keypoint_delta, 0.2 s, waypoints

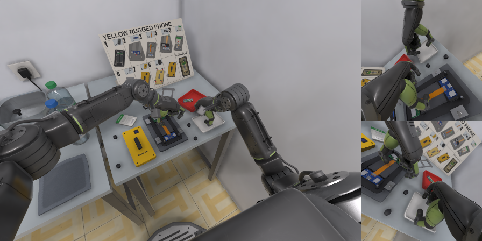R 93 500 439, 0 100 0, -48 0 88, 18, tips 17 23 107, 17 70 108, 6 43 74, -10 40 66, -21 39 60. L -39 502 431, 0 100 0, -87 0 -49, 37, tips 15 -11 113, 15 -83 114, 7 -44 74, -10 -40 66, -21 -39 59. Base. Head -23 49. Camera 536, 0 76 65, 100 0 0

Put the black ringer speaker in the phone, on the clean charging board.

R487494507499500502503501494t500500500i500500500m500500500r500500500l500500500 L488491501495501498503500503t500501501i500499502m500500499r500498499l500500499 B500501500
